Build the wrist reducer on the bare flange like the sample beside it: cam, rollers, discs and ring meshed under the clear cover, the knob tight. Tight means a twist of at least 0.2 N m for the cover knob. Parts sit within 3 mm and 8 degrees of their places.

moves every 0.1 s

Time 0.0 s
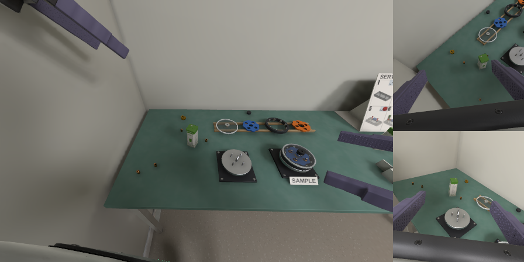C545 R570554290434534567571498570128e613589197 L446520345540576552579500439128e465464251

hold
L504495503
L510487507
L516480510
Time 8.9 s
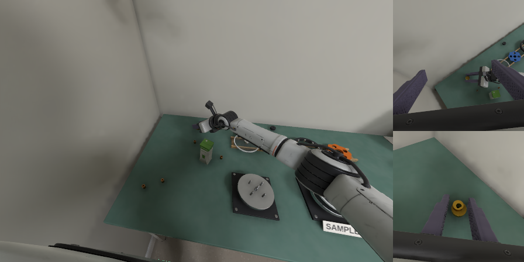C545 R501624390455564562581500559033e571566286 L477480366540576552579500439128e463472271

hold
hold
hold
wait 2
R500487500
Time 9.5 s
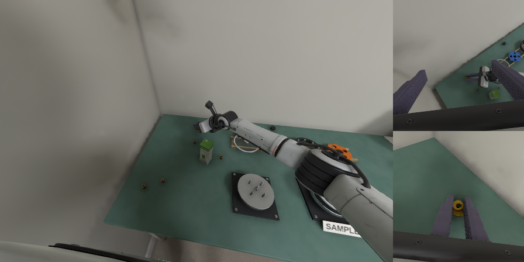C545 R501623390455564562581500559020e571566286 L477480366540576552579500439128e463472271

R500472500
R501457501
R500451500
R500456500
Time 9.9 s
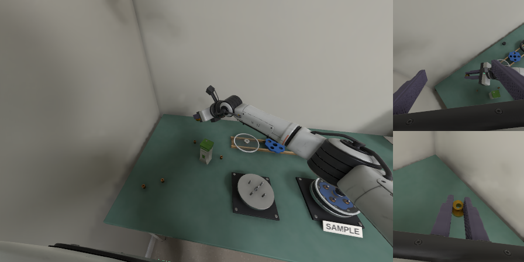C545 R501605390455564562581500558020e576559288 L477480366540576552579500439128e463472271

R500468500
R500483500
R500494500
hold
hold
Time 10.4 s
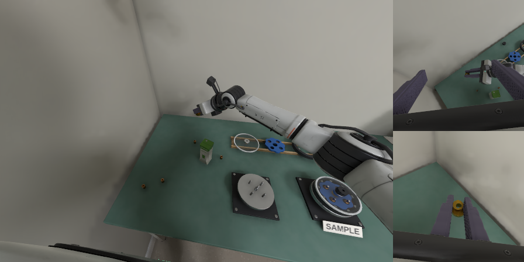C545 R501598390455564562581500559020e577555289 L477480366540576552579500439128e463472271

B499500500
B490500500
B477500500
B466500500
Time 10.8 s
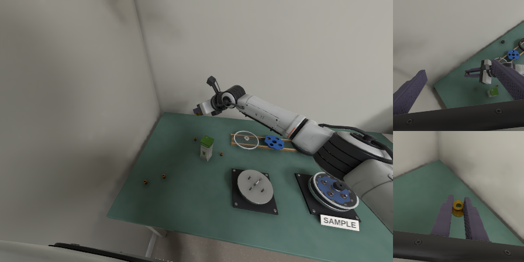C545 R501599390455565562581500559020e577555290 L477480366540576551579500439128e464471272

B467500500
B478500500
hold
hold
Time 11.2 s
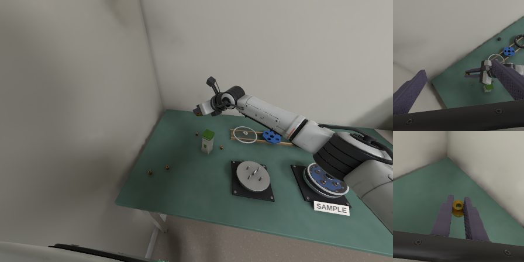C544 R501599390455564562581500559020e577555289 L477480366540576552579500439128e463471271

hold
hold
hold
hold
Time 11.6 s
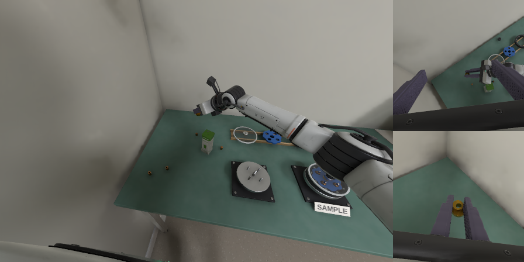C544 R501599390455564562581500559020e577555289 L477480366540576552579500439128e463472271

hold
hold
hold
R505493492
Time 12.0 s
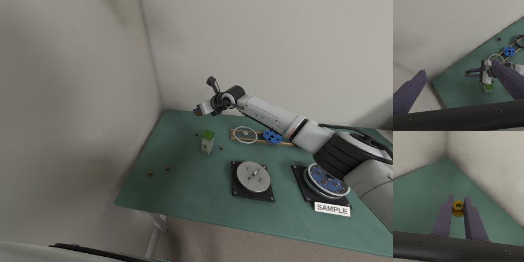C545 R501598390455564562581500559020e577555289 L477480366540576552579500439128e463472271

R512487483
R519484473500499500500
R523485465500498500500
R526488461500497500500
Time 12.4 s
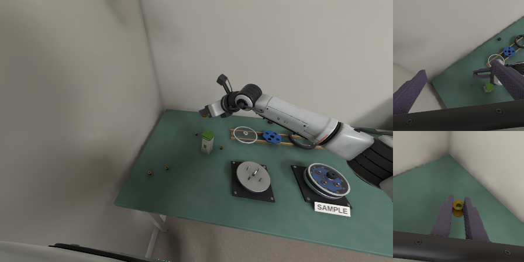C545 R510592377454564562580499560020e592554284 L477480366540576552579500439128e463472271

R528492459499497500500
R528494458499497500500
R528496458499497500500
R528498458
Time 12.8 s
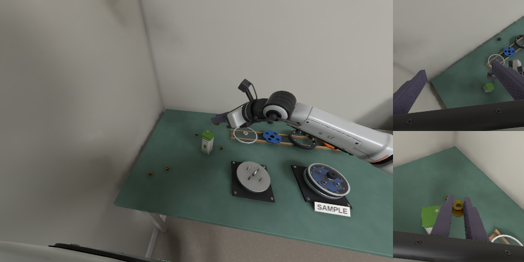C545 R522589359452564560578500562020e610553272 L477480366540576552579500439128e463472271

R528500458499497500500
R528502458
R528503458499497500500e530494460
R527505458500497500500e528491457
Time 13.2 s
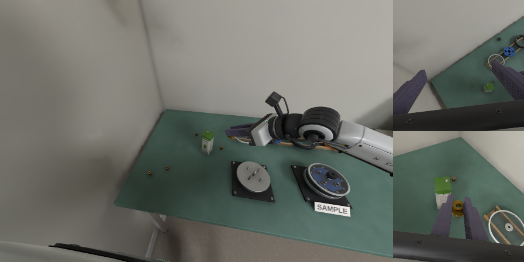C545 R534590341450564559576500565020e624552256 L477480366540576552579500439128e463472271

R527507458500497500500
R527510458499497500500
R527513459499497500500
R526517461
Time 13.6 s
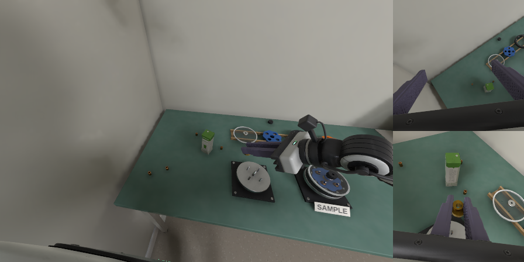C545 R546595323448564557574500568020e634548235 L477480366540576552579500439128e463472271

R524520465500498500500
R518520473
R512517482
R506510491499500500500
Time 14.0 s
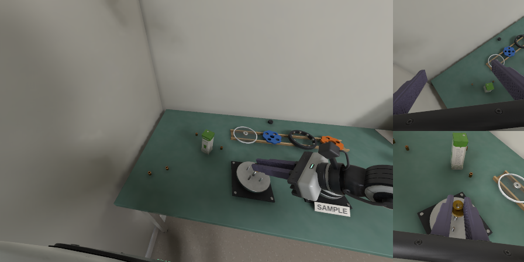C545 R553602313447564556573500569020e637544220 L477480366540576552579500439128e463472271

hold
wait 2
R500500500
R500501500
R501507500
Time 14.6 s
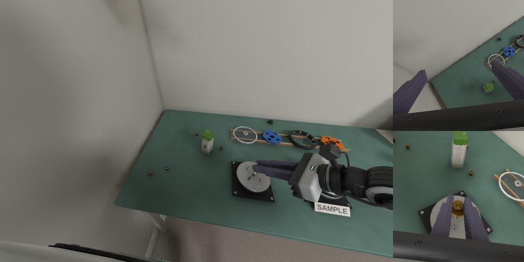C545 R553603313447564556573500569020e637544219 L477480366540576552579500439128e463472271

R501513500
R501516500500499500500
R501515500
R500510501
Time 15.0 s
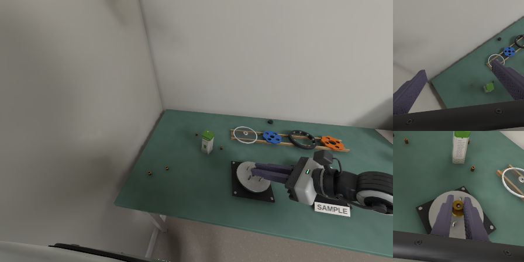C545 R554609313447564555572500569020e637546220 L477480366540576552579500439128e463472271

R499505501
R499502499
hold
R501501499
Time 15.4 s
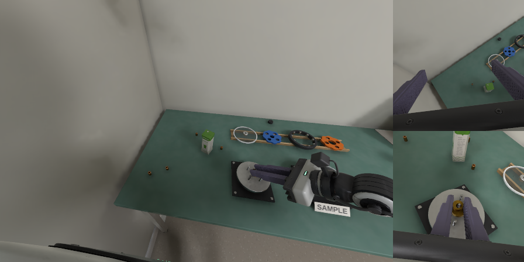C545 R554610313447564555572500569020e637547220 L477480366540576552579500439128e464472271

hold
R501500501
hold
R500501501
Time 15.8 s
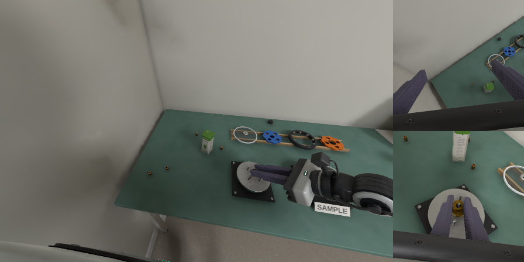C545 R554610313447564555572500569020e637547220 L477480366540576552579500439128e464472271

R500502500
hold
hold
hold
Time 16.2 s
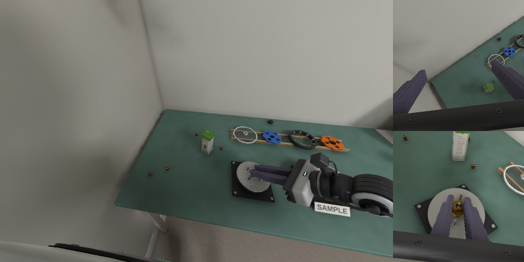C545 R554611313447564555572500569020e636547220 L477480366540576552579500439128e463472271

R500506500
R500511500
R500508500
hold
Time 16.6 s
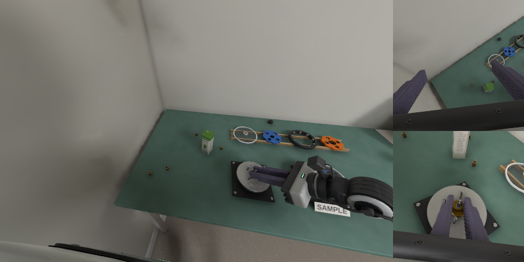C545 R554614313447564555572500569020e636548221 L477480366540576552579500439128e463472271

R500501500
hold
R500501500500500500510
R500501500500500500505
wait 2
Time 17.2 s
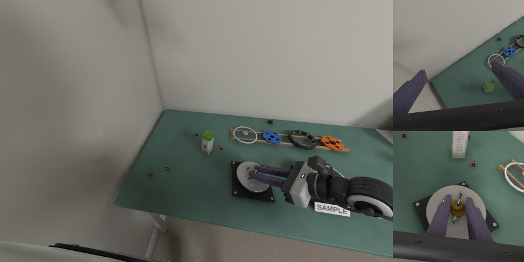C545 R554614313447564555572500569027e636548221 L477480366540576552579500439128e463472271

hold
hold
hold
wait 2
R500489500
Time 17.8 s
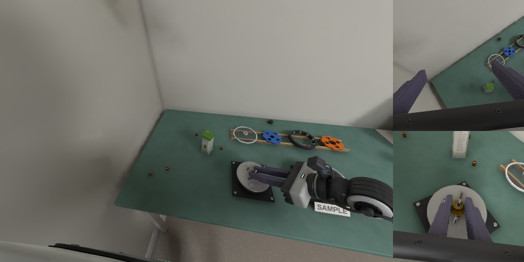C545 R554614313447564555572500569025e636548221 L477480366540576552579500439128e463472271

R498478502500501500505
R492477512499503499500
R486485525498505498500
R481498535496510497500e489520547
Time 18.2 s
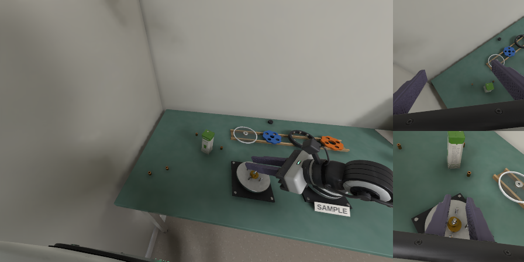C544 R550606320452567557576500565030e635549226 L477480366540576552579500439128e464472271

R478509541496514497500e481524557
R477513543496517496500
R477516542495517496500
R477518540495516497500
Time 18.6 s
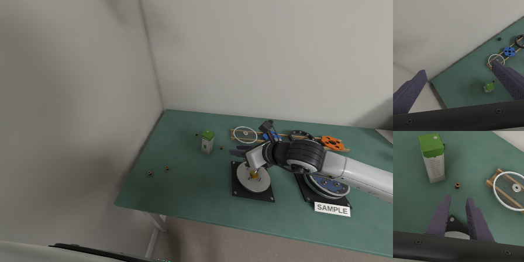C545 R539612338469573561589500545030e624560252 L477480366540576552580500439128e464472271

R479519537495515498500
R482516530496511498500
R487512522498506499500
R493507511
